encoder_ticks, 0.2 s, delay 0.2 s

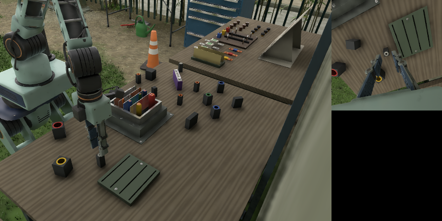R joints -8 29 -31 104 19 52 -110, 491 -132 93, 1 0 -100, 98 -20 1, 35. Torso joints 336. Base. Camera 936 -522 660, -39 70 -60, 86 52 5
1957,2376,1698,3232,2260,2638,799,35,336,0,0,2048

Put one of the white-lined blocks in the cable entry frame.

1959,2379,1701,3236,2262,2629,797,35,336,0,0,2048
